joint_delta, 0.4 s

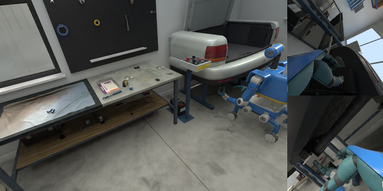R joints -26 18 -35 123 85 -15 6, 347 46 97, 12 99 1, 99 -12 -1, 96, tips 15 -12 123, 21 106 124, 4 106 125. L joints 7 8 -25 68 48 101 108, 452 245 141, -1 0 100, -51 -86 0, 33, tips 15 -23 125, 24 -70 125, 7 -71 125. Torso joints 109. Base. Camera -676 1993 1262, 77 -37 -52, -48 -87 -10

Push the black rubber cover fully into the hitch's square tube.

R499500499501499500499500i500500501 L499500500502500500499501t500500500i500500500m500500500 B418534501
